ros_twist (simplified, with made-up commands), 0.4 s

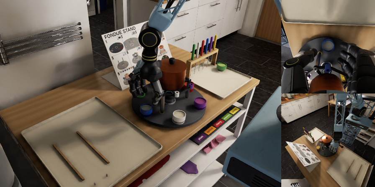R 621 -21 117, 4 0 -100, 99 -11 4, 74, tips 0 -47 176, 30 44 178, 0 50 178, -30 45 179. Camera 71 637 727, 55 -61 -57, -74 -67 0

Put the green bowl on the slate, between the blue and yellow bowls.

twist: {linear: {x: -0.014, y: -0.028, z: 0.258}, angular: {x: -0.01, y: 0.01, z: 0.07}}
gripper: {position: 0.074}
thumb: {thumb_x: 0.000, thumb_y: 0.000, thumb_z: 0.000}
index: {index_x: 0.000, index_y: 0.000, index_z: 0.000}
middle: {middle_x: 0.000, middle_y: -0.009, middle_z: 0.000}
ring: {ring_x: 0.000, ring_y: 0.002, ring_z: -0.003}
